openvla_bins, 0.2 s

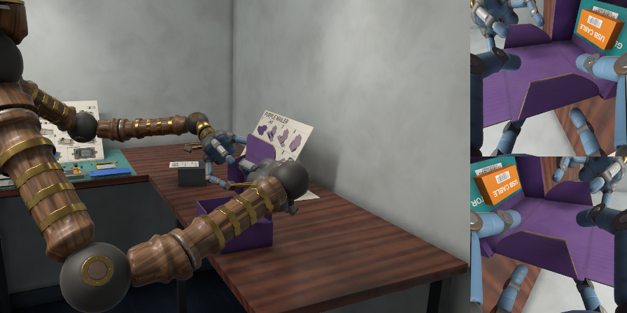R 79 85 1161, -12 13 98, 68 -71 18, 108, tips 0 -64 179, 64 0 179, 0 64 179, -64 0 179. L 14 42 1324, 52 56 -65, -74 67 -1, 108, tips 0 64 179, 64 0 179, 0 -64 179, -63 0 179. Base. Camera 538, 1 -97 -25

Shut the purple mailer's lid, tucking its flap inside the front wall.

126 128 127 127 126 126 142 128 128 128 128 128 128 128 128 128 128 128 128 126 127 128 128 129 128 140 128 128 128 128 128 128 128 128 128 128 128 128 128 128 128
